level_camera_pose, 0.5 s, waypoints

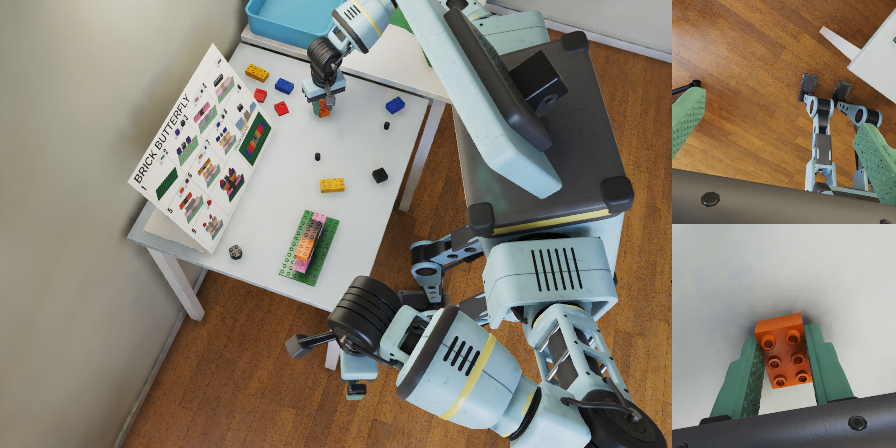R 27 1264 1001, 1 100 0, -91 0 -42, 30. L 68 847 199, 0 100 0, -3 0 100, 110. Base. Camera 2023, 5 89 45, 100 -5 0
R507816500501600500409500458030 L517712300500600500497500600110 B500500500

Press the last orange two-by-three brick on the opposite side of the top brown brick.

R507804488501600500406500467017
